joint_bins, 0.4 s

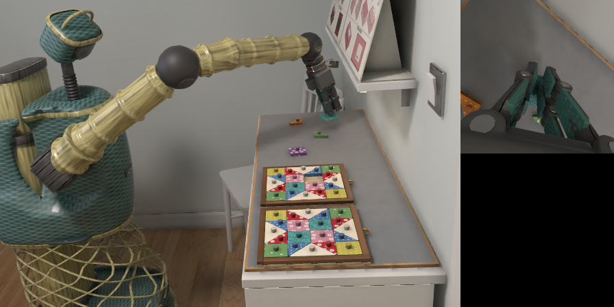R joints 127 5 59 68 -54 -65 24, 902 145 84, 30 16 -94, 46 -89 0, 11. Torso joints 349. Base. Camera 905 -1588 629, -19 91 -37, 98 17 -9

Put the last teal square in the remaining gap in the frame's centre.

144 138 108 147 126 132 181 0 127 128 128 128
